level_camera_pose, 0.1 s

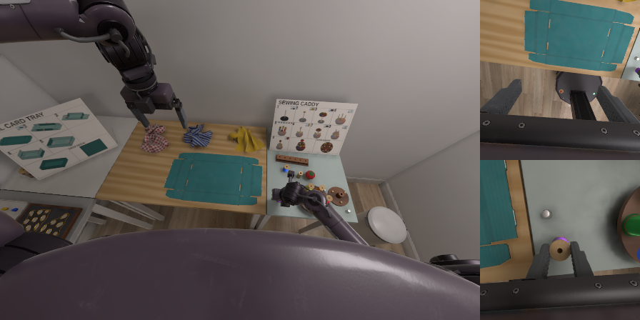R 196 750 248, 3 97 26, 99 0 -12, 30. L -229 359 350, 0 100 0, 100 0 -5, 110. Base. Camera 821, 0 85 52, 100 0 0
R549687312503597526599500488030 L443590338500600500600500495110 B500500500

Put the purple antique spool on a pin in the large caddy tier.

R557680310506597525597500477000 L443590337
